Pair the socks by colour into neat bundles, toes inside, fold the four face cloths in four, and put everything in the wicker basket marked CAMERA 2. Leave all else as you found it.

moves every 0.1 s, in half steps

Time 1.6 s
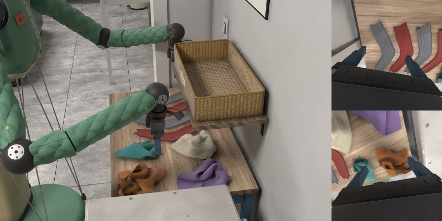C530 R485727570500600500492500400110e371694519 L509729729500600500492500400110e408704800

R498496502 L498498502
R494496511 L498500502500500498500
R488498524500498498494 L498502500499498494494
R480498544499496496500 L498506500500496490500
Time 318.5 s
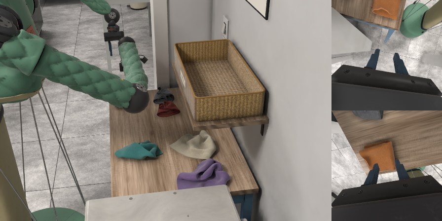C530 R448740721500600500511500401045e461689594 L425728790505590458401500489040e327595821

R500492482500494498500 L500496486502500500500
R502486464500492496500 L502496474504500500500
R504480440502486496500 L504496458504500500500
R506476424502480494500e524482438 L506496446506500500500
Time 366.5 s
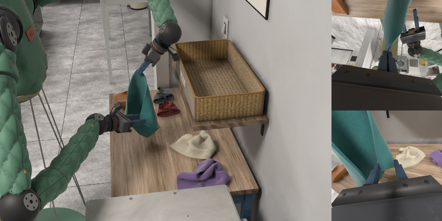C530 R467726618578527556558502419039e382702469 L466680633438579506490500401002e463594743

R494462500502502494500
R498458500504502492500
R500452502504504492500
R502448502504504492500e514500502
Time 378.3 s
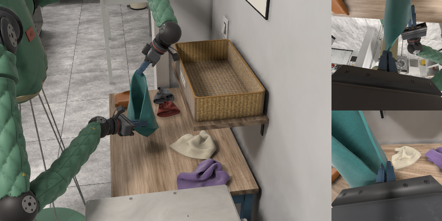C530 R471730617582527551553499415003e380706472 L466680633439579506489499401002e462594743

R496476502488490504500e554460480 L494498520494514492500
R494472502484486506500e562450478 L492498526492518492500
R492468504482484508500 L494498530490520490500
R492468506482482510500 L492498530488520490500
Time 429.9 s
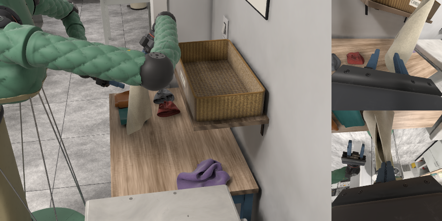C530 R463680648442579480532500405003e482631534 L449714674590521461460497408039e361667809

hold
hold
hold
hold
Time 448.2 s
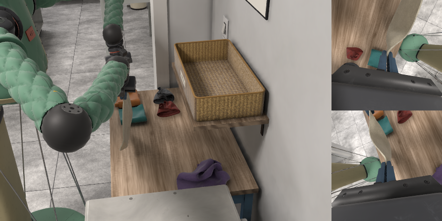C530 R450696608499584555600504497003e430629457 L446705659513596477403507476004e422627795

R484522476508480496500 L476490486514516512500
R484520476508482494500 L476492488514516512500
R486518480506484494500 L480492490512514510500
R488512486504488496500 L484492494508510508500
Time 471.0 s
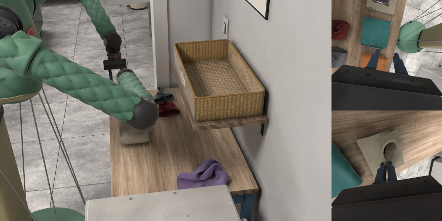C530 R451755650505590457510457410007e470678552 L434732704504593463401500489038e371622819

R498518510492500498500e520472550
R498518506494500498500e514480542
R496516502494500500500e510486534
R496514502496500500500e508486534
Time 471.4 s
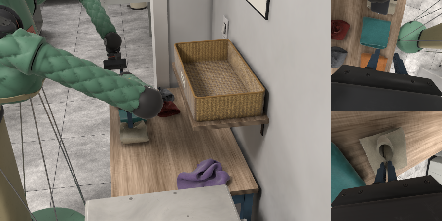C530 R451760652506588452510452413007e473673561 L434732704505593463401500489038e371622819

R498512502496500500500e508484530
R500508500e508484526
Re506490518
hold
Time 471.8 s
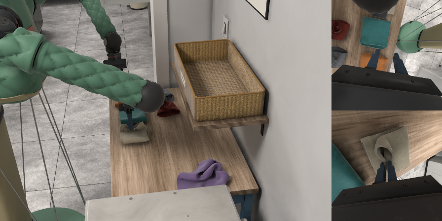C530 R451762652506587451510450414007e475670564 L434732704504593463401500489038e371622819

R498498498
hold
hold
hold
R498498498500500500506
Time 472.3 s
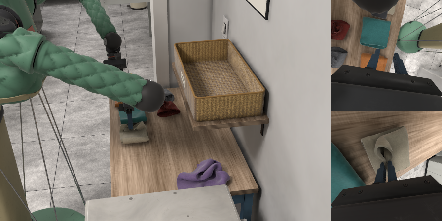C530 R451762652506587451510450414007e475670564 L434732704505593463401500489038e371622819

R498496498502500500510
R498496500506500500504
R498496502508500500503
R498498504508500500500
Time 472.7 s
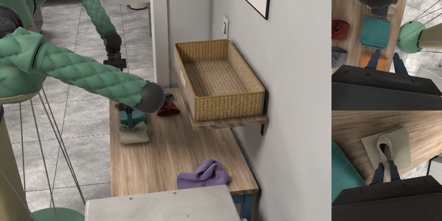C530 R451762653505589454510454412020e475670563 L434732704505593463401500489038e371622819

R498498506508500500504
R498496510510500502500
R496496516514500502500
R496498520514500500500
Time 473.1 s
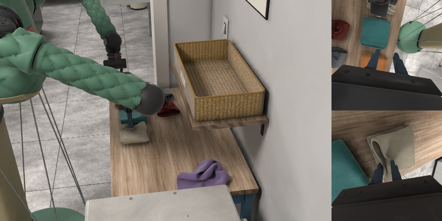C530 R450762656504592462510461408021e475670561 L434732704505593463401500489038e371622819

R496498520514500500500
R496498522514500502500
R496496522514500502503
R496492522514500502500
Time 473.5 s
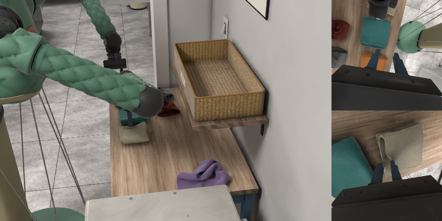C530 R450762661503596471511471405021e474672559 L434732704505593463401500489038e371622819

R496488518512500500505
R496484510514500500500
R498476504518500502504e502492474
R502464498520500502500e504484462
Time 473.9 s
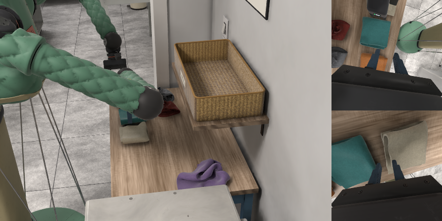C530 R450758663502598482511482402030e474671555 L434732704504593463401500489038e371622819

R504456494520502502500
R502458494518500502500
R502466494512500502500
R500482496506500500500
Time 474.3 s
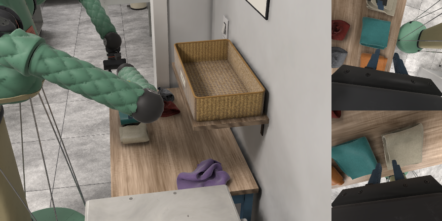C530 R451750662501600493511493401030e474669546 L434732704505593463401500489038e371622819

R500492498
hold
hold
R504494480
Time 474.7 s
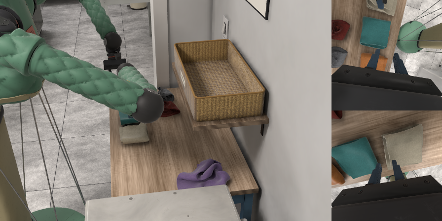C530 R451750662501600493511493401030e474668545 L434732704504593462401500489038e371622819

R510488460502500500503
R518482438502500498500e498476442
R522480426e496470432
R526480420502500498500e490470426
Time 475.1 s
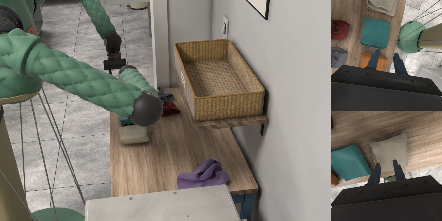C530 R455747649502600494511494401033e473664533 L434731704505593463401500489038e371622819

R526482420502500498500e486472422
R526482420502500496500e484470424
R526484420e482470426
R524484424502500498500
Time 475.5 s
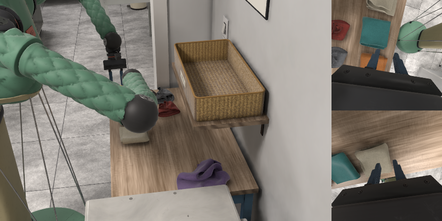C530 R461744632504600496511495401033e469657515 L434732704505593463401500489038e371622819

R526486424502500496503
R528488422
R528492422500500498500e472472434
R526494426502500498500e472472440
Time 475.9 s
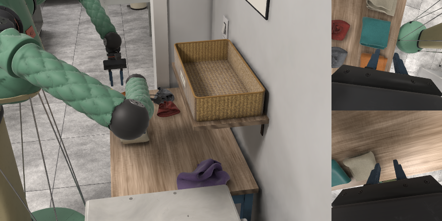C530 R467742616506600497511496401036e463652499 L434731704505593463401500489038e371622819

R528494424502500496500e468474438
R528496426e466478440
R528496428502500498500e466478446
R528500428502500498500e464480448
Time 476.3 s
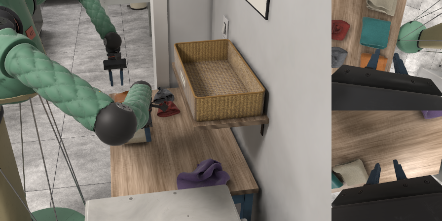C530 R474741601508600498511497401036e455646485 L434732704505593463401500489038e371622819

R528500428e464484452
R528500428500500496500e464484454
R526502430502500496500e466482458
R528502430e466482460
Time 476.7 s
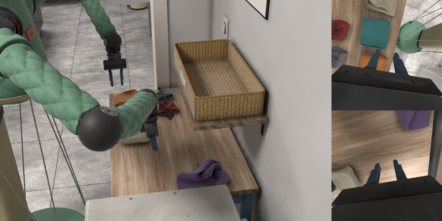C530 R480742586510599499511498401036e446642474 L434732704504593463401500489038e371622819

R528502432502500498503e468484466
R530504432
R530506432502500496500
R530508432
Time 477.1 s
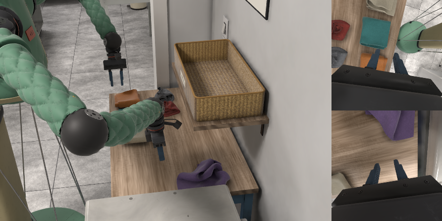C530 R487744572512599501511499401039e438638465 L434732704504593463401500489038e371622819

R530508434
R528508436502500496500e478486480
R528510438e480488482
R524510448
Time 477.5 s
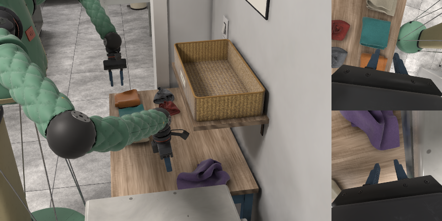C530 R493746559513599502511500401039e431635459 L434732704504593463401500489038e371622819

R516506464
R508502482
R502498494500500498500
hold
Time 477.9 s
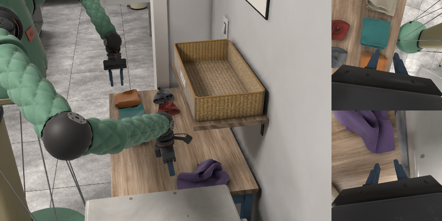C530 R495747555514599502511500401039e429635457 L434732704504593463401500489038e371622819

hold
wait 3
R498498502
hold
hold
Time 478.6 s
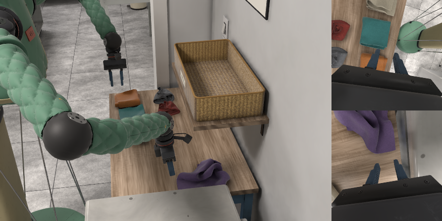C530 R495747556514599502511500401039e429635458 L434732704504593463401500489038e371622819

hold
R498496498500494500500
R498498496498486500500
R498498496498476500500
R498500496498470500503
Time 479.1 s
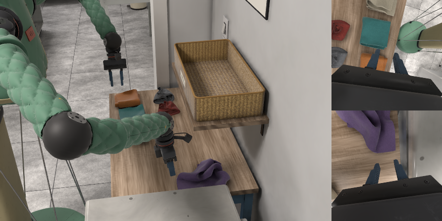C530 R495747555514599502521499402039e429635457 L434732704504593463401500489038e371622819

R500500494496466500500
R502502494496466500500
R502502496496466502500e516494510
R500504496498468502500
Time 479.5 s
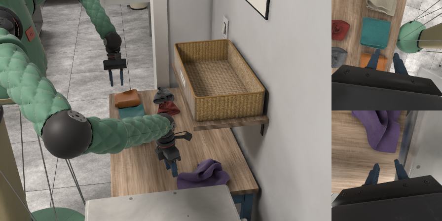C530 R496748554512599503545497411042e430634458 L434732704505593463401500489038e371622819

R502502496498466500500
R502504496496466500500
R502506496496466500500
R502508496496466500500e518494512
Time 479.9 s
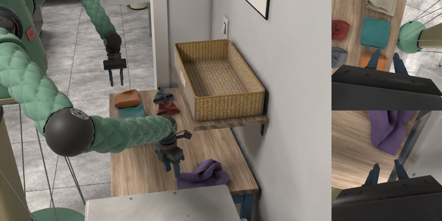C530 R497749553511599503566495425042e431633458 L434732704504593463401500489038e371622819

R502506496498466500500
R504506498498468500500
R504508496496468500500
R504508496496466500503
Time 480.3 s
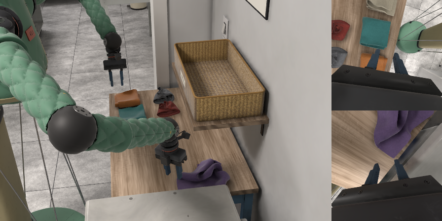C530 R498752553510599504582494443042e433632459 L434732704504593463401500489038e371622819

R504508498496466502500
R504510498496466502500
R504512498498466500500
R504514496498468500500e520502516
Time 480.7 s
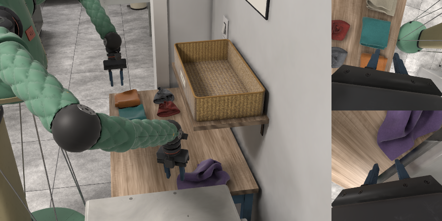C530 R499754552508600504594494466045e435632461 L434732704504593463401500489038e371622819

R508518496496470500500e526500520
R512522498496470500500
R512528500498470500500
R512530500498472500500
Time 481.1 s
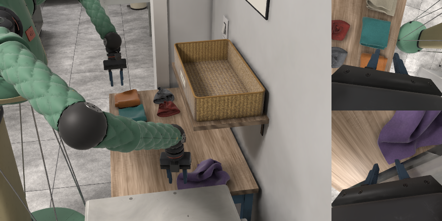C530 R502759552507600503599493488045e439633464 L434732704504593463401500489038e371622819

R508530498496470500500
R506528498496472500500
R502524500498482500500
R498520500
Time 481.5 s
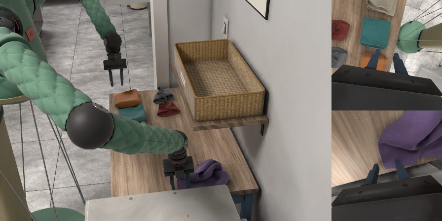C530 R503766552506600502600494507045e442635467 L434732704504593463401500489038e370622819

R498512500
R500506500500500498492
R504500500
R506500500502500496492
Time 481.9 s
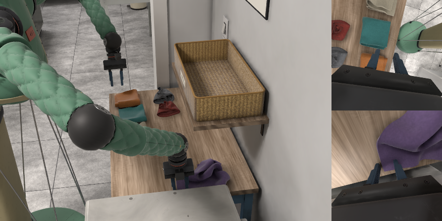C530 R504768552507600502599493508037e442636468 L434732704505593463401500489038e370622819

R508498500
R506498498500500496494
R506498500500500494500e510502510
R506500500500500492493e508502508
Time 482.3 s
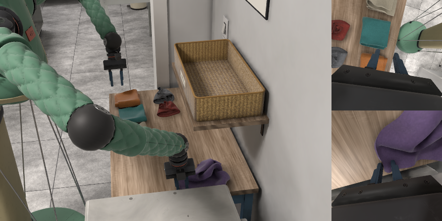C530 R505768552510599503599490508024e442636468 L434732704504593463401500489038e371622819

R506498500500500494500e508504508
R506500500500500496493e508504508
R508500500
R506500500
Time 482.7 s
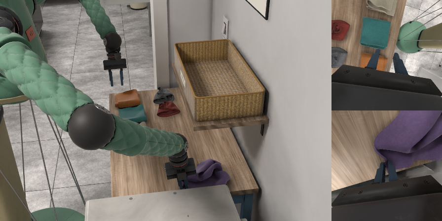C530 R507768552513599503599487508010e443636468 L434731704505593463401500489038e371622819

R504500500
hold
hold
R498500498500500500496
hold
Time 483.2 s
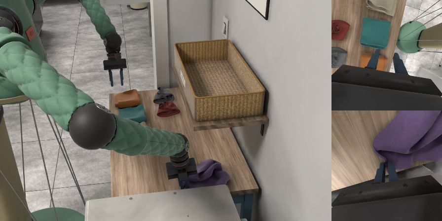C530 R508768552513599503599487508010e443636469 L434732704504593463401500489038e371622819

hold
hold
R498500498
hold
R498500498500500500490
